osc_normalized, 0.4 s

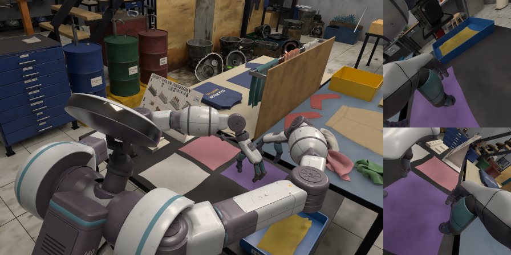R 930 -266 66, 0 0 -100, 20 98 0, 65, tips 21 16 153, 30 101 155, 5 101 155. L 748 -225 64, -1 0 -100, 21 98 0, 64, tips 21 -16 153, 30 -100 154, 5 -101 154. Base. Camera -274 -463 941, 74 40 -53, 50 -86 5

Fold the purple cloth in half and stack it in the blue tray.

[0.027, 0.019, -0.143, 0.000, 0.000, 0.000, -0.09, 0.000, 0.000, 0.000, 0.000, 0.000, 0.000, 0.000, 0.000, 0.000, 0.025, 0.022, -0.147, 0.000, 0.000, 0.000, -0.08, 0.000, 0.000, 0.000, 0.000, 0.000, 0.000, 0.000, 0.000, 0.000, 0.000, 0.000, 0.000]
